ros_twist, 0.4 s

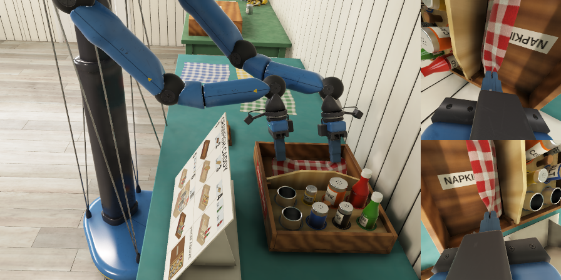R 611 66 104, 35 -20 -92, 51 -78 36, 2. L 758 165 103, 36 -26 -90, -50 76 -42, 2. Base. Camera 913 -849 799, -44 70 -57, 83 55 4

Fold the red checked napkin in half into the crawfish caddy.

right_twist: {linear: {x: -0.046, y: 0.068, z: -0.068}, angular: {x: 0.14, y: 0.04, z: 0.04}}
right_gripper: {position: 0.006}
left_twist: {linear: {x: -0.044, y: 0.068, z: -0.068}, angular: {x: 0.10, y: 0.05, z: 0.00}}
left_gripper: {position: 0.005}
cmd_vel: {linear: {x: 0.000, y: 0.000}, angular: {z: 0.000}}
